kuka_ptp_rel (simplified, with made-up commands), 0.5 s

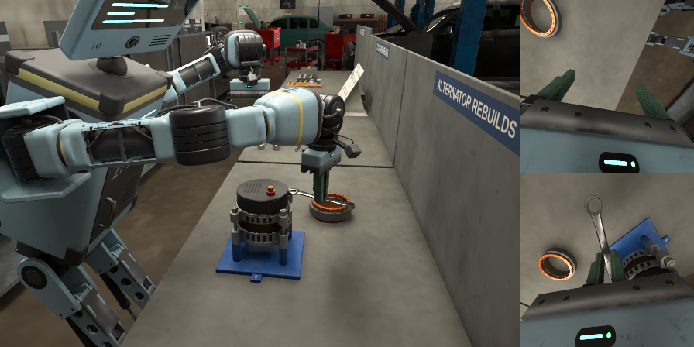R joints 121 9 -98 61 100 -88 80, 604 -55 1001, 1 0 -100, -49 -87 -1, 12. L joints 137 51 -91 119 112 -98 -20, 399 217 1112, 0 0 -100, -100 0 0, 110. Torso joints 436. Base. Camera 569 -885 1397, -12 92 -38, 99 12 -2

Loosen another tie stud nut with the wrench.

R: PTP_REL {A1 -0.71, A2 -2.88, A3 1.22, A4 -2.72, A5 -0.70, A6 -0.89, A7 -11.00}
R: GRIP(0.3)
